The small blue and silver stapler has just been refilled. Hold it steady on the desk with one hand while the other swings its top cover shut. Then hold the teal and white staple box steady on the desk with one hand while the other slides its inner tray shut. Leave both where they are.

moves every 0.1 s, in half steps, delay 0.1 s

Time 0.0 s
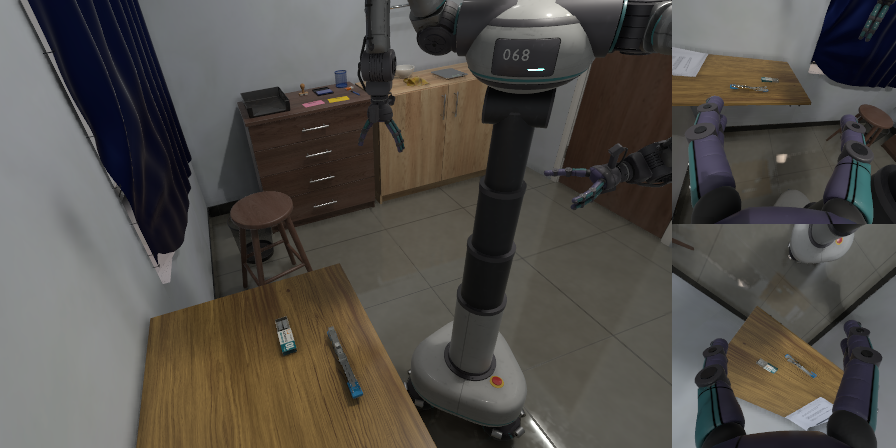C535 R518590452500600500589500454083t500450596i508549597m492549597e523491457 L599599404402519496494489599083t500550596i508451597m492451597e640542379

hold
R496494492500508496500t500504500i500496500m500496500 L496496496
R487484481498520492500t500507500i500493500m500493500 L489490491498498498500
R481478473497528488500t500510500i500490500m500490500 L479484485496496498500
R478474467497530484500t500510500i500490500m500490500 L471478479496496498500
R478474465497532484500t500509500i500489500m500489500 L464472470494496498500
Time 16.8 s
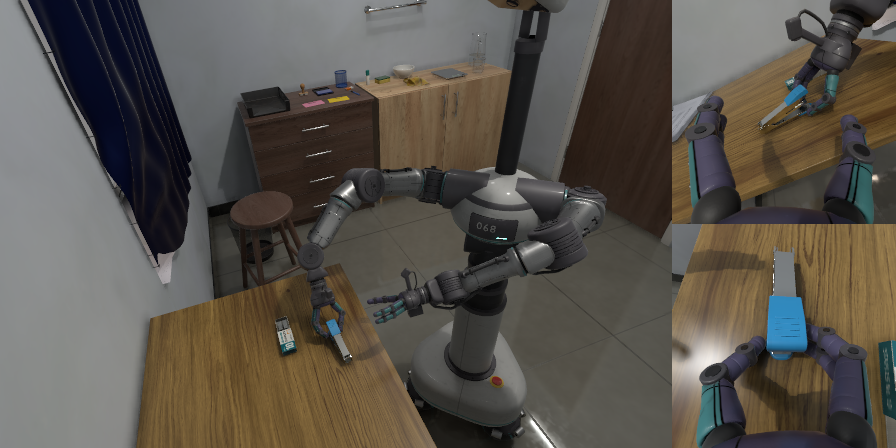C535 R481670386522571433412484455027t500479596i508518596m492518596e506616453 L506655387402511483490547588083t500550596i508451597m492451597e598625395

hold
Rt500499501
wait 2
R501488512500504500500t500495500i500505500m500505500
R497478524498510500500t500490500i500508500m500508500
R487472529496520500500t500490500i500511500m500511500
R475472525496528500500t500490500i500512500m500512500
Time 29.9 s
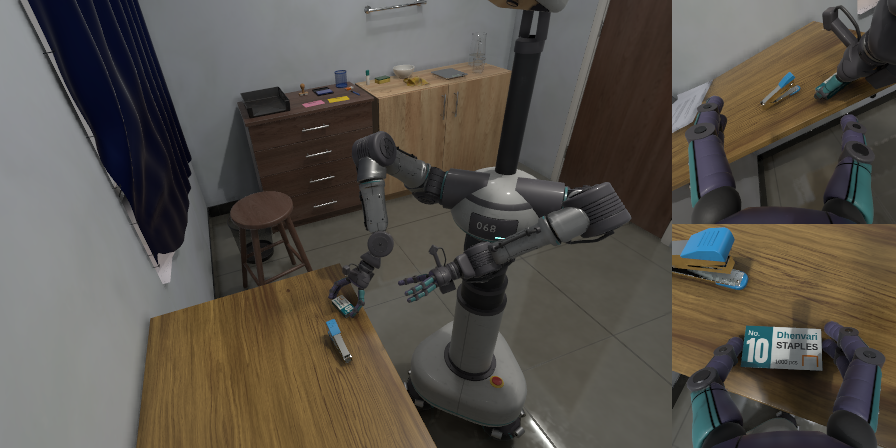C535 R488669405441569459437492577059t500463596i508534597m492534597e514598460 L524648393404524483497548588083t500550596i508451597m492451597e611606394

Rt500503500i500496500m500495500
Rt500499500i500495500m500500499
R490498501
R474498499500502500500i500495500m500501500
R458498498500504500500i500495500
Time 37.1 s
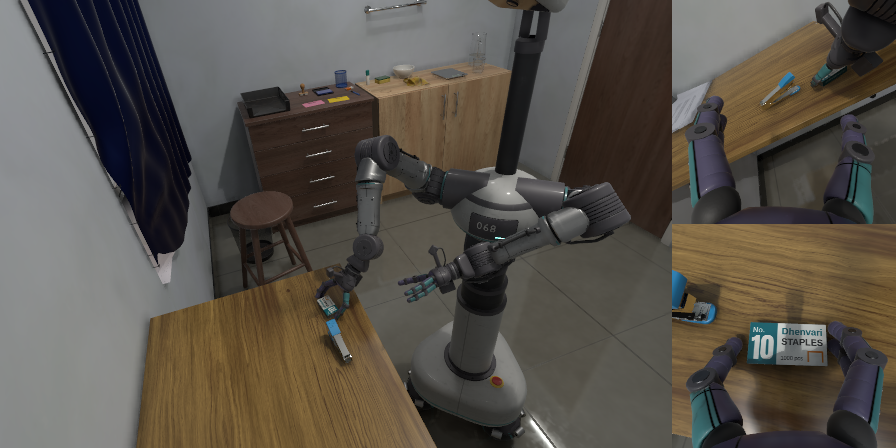C535 R480669405439572467446492584063t500463596i508537597m492538597e516598457 L523648393404524484497548588083t500550596i508451597m492451597e610606394

Ri500495500m500496500
Rm500496500
Rt500502500i500497500m500496500
Rt500502500
Rt500501500m500499500
Rt500505500i500495500m500495500
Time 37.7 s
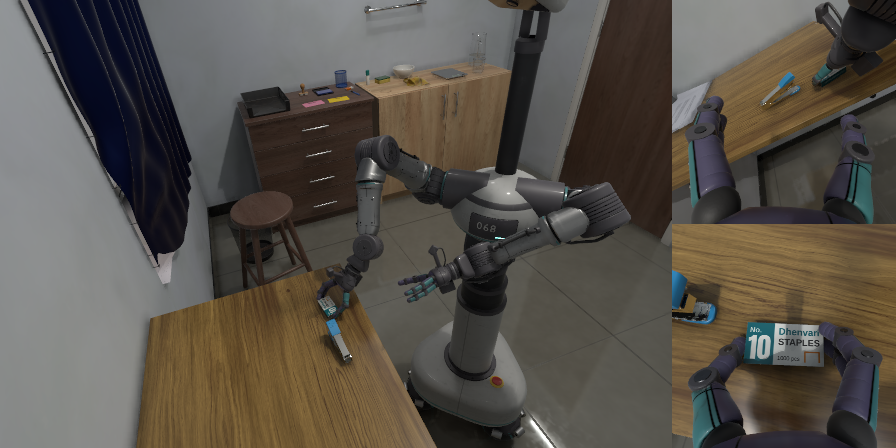C535 R480669405439572467446492584054t500466596i508531597m492533597e516598457 L523648393404524484497548588083t500550596i508451597m492451597e610606394

Rt500510500i500492500m500492500
Rt500511500i500492500m500490500
Rt500512499i500490499m500489499
hold
hold
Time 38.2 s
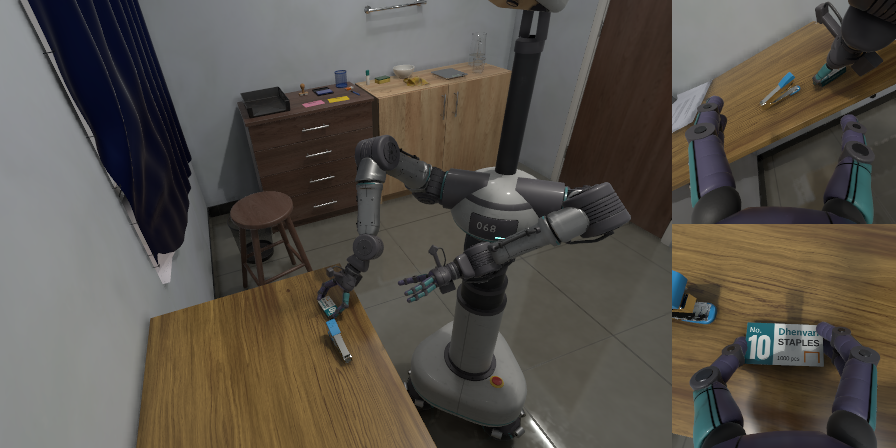C535 R480669405439572468446492584051t500468596i508529597m492532597e516598457 L523648393404524484497548588083t500550596i508451597m492451597e610606394

R484498497t500511499
R467498490500502500500t500509499i500492499m500491500
R455500484500504500500t500508499i500493499m500493500
R449498479500504500500t500507500i500494500m500494500
R448498471500506500500t500506500i500496500
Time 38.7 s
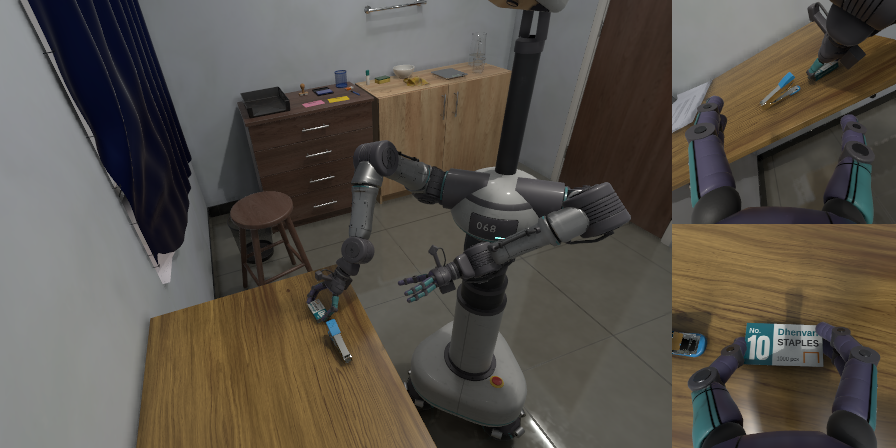C535 R472669403438572469448492585051t500468596i508529597m492532597e515600455 L523648393404524483497548588083t500550596i508451597m492451597e610606394

R450500465500508502500t500505500m500495500
R456498456500510502500m500496500
R463498452500510500500t500505500i500497499
R471498449500510500500m500495500
R477498447498510500500i500496499
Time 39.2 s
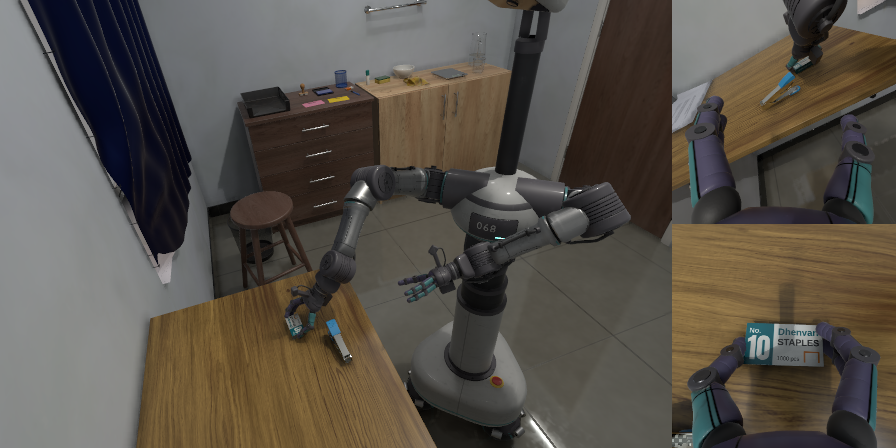C535 R459669391436572474455492589052t500467596i508529597m492532597e512612447 L523648393404524483497548588083t500550596i508451597m492451597e610606394

R484500457498508500500t500506500
R491500472500506502500i500497500m500493500
R495498486500504502500t500504500i500499500m500494500
Rt500503500i500500501m500495500
Rt500502500i500501501m500496500
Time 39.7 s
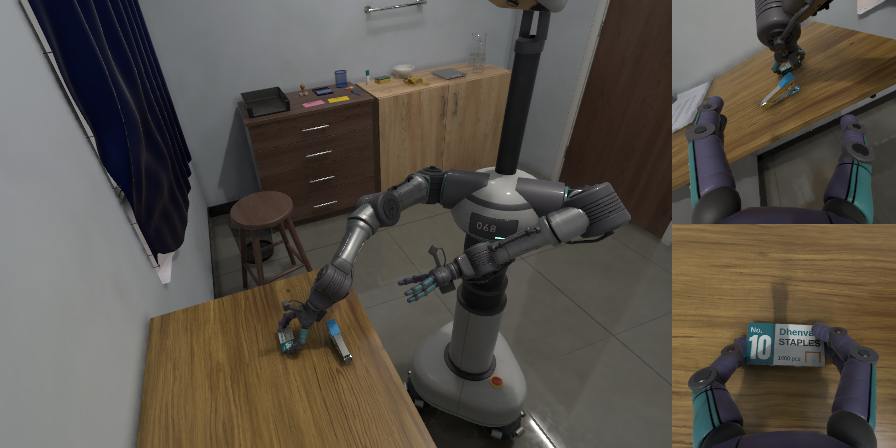C535 R456669383434572478460492591050t500468596i508526596m492533597e514626438 L523648393404524484497548588083t500550596i508451597m492451597e610606394

hold
Rt500501500i500501500m500497500
Rm500499500
Rt500499500i500500499m500501500
hold
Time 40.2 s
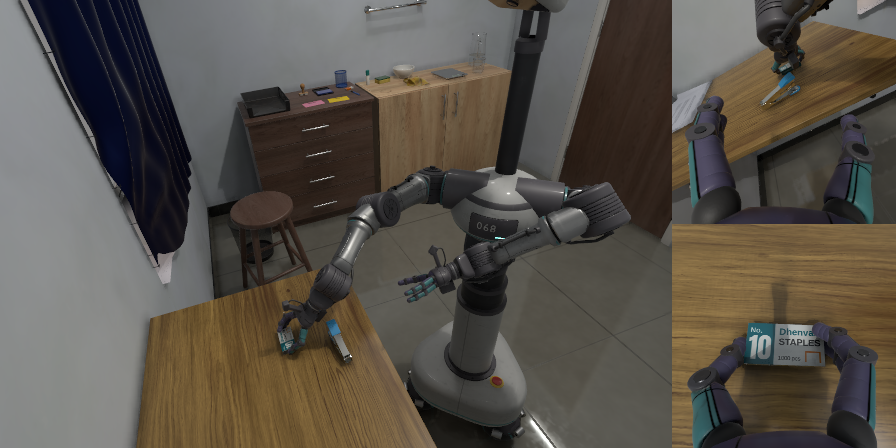C535 R456669383434572478460492591051t500467596i508526597m492533597e514626438 L523648393404524484497548588083t500550596i508451597m492451597e610606394

Rt500499500i500501500m500501500
Rt500499500i500502500m500501500
Rt500497500i500504500m500503500
Rt500494500i500509500m500506500
Rt500494500i500512500m500506500
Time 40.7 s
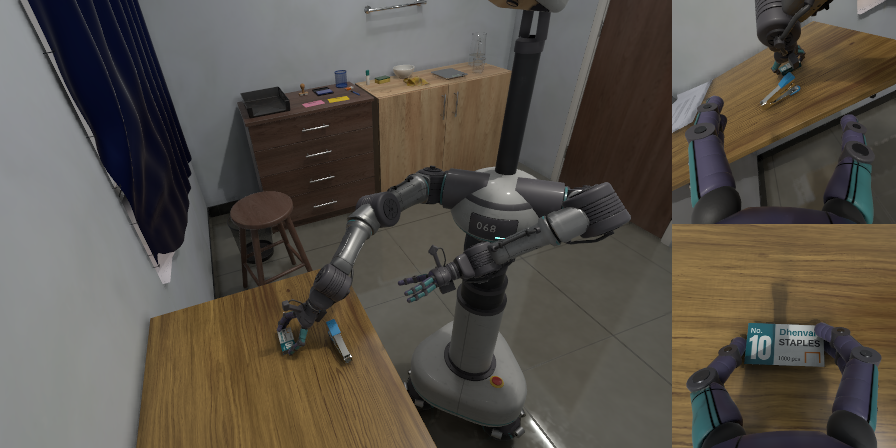C535 R456669383434572478460492591056t500465596i508528596m492536597e514626438 L523648393404524484497548588083t500550596i508451597m492451597e610606394

Rt500496500m500504500
Ri500505500m500501500
Rm500499500
hold
hold
R502496500t500499500i500501500m500501500
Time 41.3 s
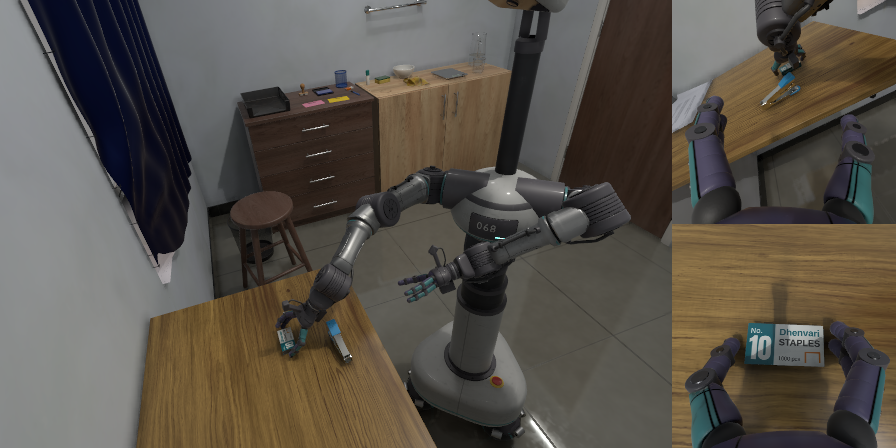C535 R456669383434572478460492591068t500460596i508539596m492539597e514626438 L523648393404524484497548588083t500550596i508451597m492451597e610606394

R504484502t500496500i500505500m500504500
R508470504t500492500i500508500m500508500
R515456511500498500500t500492500i500509500m500509500
R521444521t500494500m500506500
R528442533500494500500
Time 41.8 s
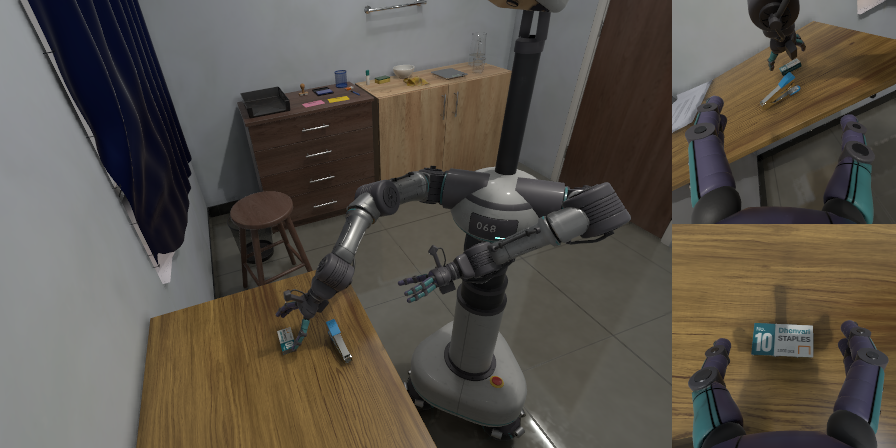C535 R459662385434572477460492591083t500452596i508548596m492548597e514620441 L523648393404524484497548588083t500550596i508451597m492451597e610606394

R532446546500490500500
R537454556500488500500e509422566
R539464560500486498500e512432567
R533478552502488498500
R522490537502492500500
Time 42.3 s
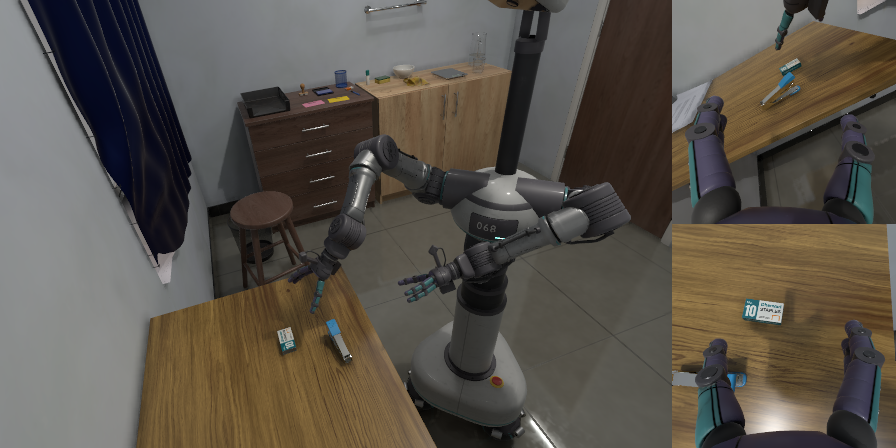C535 R468649398437572470450492586083t500450596i508549596m492550597e515599457 L524647393404524484497548588083t500550596i508451597m492451597e610606394

R511496519500496500500
hold
hold
hold
hold
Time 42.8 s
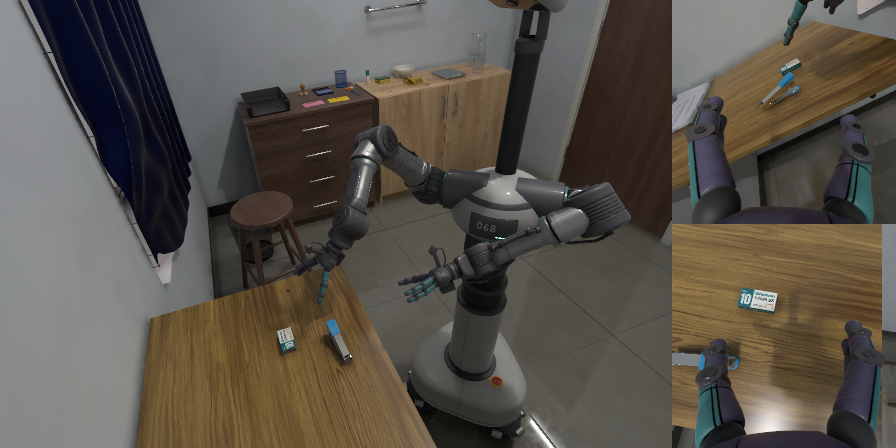C535 R470648402438572469448492585083t500450596i508549596m492550597e516595463 L523648393404524484497548588083t500550596i508451597m492451597e610606394

hold
hold
hold
hold
hold
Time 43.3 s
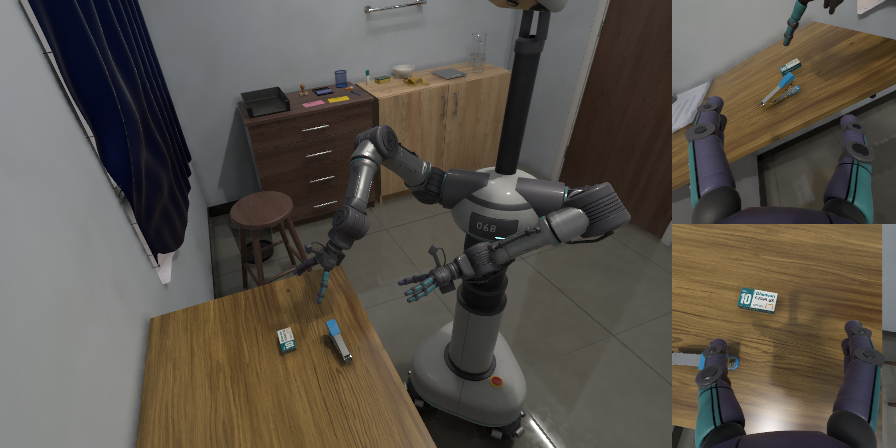C535 R470648402438572469448492585083t500450596i508549596m492550597e516595463 L523648393404524484497548588083t500550596i508451597m492451597e610606394

done
